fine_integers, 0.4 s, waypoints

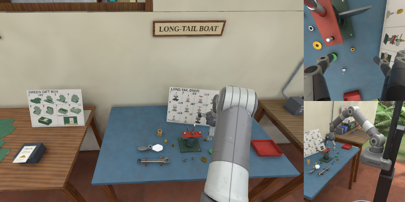R 684 -266 127, 10 0 -100, 96 -27 9, 121, tips 0 -75 176, 30 122 160, 0 69 178, -30 125 157. Base. Camera 26 154 927, 78 -2 -63, -3 -100 0
68419,-26640,12668,24492,18653,1180,12104,0,-7490,17618,3034,12171,15971,0,6944,17823,-3034,12475,15687,0,0,0

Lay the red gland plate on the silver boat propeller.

67587,-23451,17529,22193,19147,-1709,9427,0,-6359,17638,3034,12495,15678,0,5082,17832,-3034,12489,15661,8,0,0
